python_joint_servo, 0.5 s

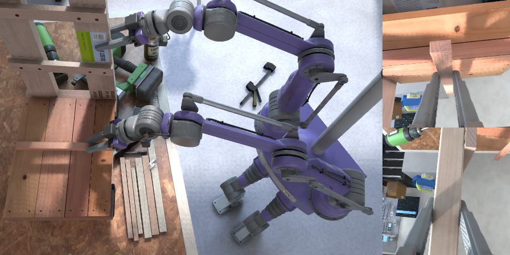R joints 38 -2 64 23 23 -21, 492 -510 472, 77 -44 -47, 49 87 0, 36. L joints -41 48 71 -18 39 18, 631 -338 251, 63 -36 -69, 50 86 0, 20. Torso joints 287. Camera 721 128 1324, -32 -31 -89, -84 53 12
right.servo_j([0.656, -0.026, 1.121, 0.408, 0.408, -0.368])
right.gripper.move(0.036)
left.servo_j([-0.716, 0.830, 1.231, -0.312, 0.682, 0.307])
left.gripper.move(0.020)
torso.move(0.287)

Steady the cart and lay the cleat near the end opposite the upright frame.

right.servo_j([0.655, -0.029, 1.123, 0.407, 0.404, -0.368])
right.gripper.move(0.000)
left.servo_j([-0.577, 0.832, 1.278, -0.150, 0.652, 0.102])
left.gripper.move(0.000)
